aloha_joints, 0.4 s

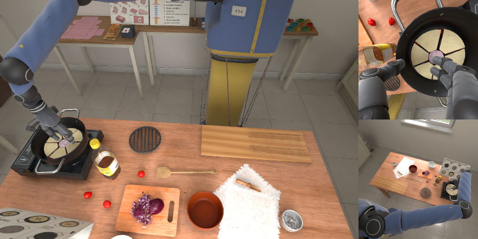R joints 107 63 -128 65 -70 24 -159, 783 -775 208, 5 14 -99, -30 -94 -14, 64, tips 0 -44 176, 15 42 178, -15 42 178. Torso joints 907. Base. Camera 1222 -150 970, -63 -13 -77, -17 98 -3
[1.875, 1.093, -2.227, 1.132, -1.215, 0.413, -2.777, 0.42, 0.000, -0.044, 0.176, 0.015, 0.042, 0.178, -0.015, 0.042, 0.178, 0.907, 0.000, 0.000, 0.000]

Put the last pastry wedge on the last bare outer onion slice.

[2.001, 1.106, -2.270, 1.148, -1.338, 0.364, -2.817, 0.42, 0.000, -0.044, 0.176, 0.015, 0.043, 0.178, -0.015, 0.042, 0.178, 0.907, 0.000, 0.000, 0.000]
